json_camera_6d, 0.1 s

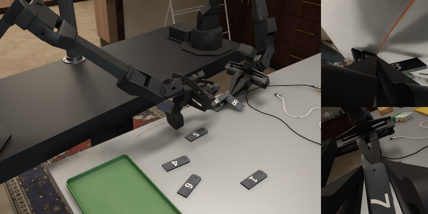R 153 -57 898, 77 -12 63, 59 50 -63, 24. L 223 -35 990, -62 76 -21, 69 40 -60, 0. Camera 535, 0 -84 -54
{"right": {"position": [0.153, -0.057, 0.898], "rotation": [0.240, -0.854, -0.461, 0.593, 0.505, -0.627], "gripper": 0.024}, "left": {"position": [0.223, -0.035, 0.990], "rotation": [0.371, 0.518, 0.771, 0.691, 0.400, -0.602], "gripper": 0.000}}

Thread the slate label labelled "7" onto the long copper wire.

{"right": {"position": [0.160, -0.061, 0.902], "rotation": [0.245, -0.852, -0.462, 0.591, 0.509, -0.625], "gripper": 0.014}, "left": {"position": [0.223, -0.035, 0.990], "rotation": [0.371, 0.518, 0.771, 0.691, 0.400, -0.602], "gripper": 0.000}}
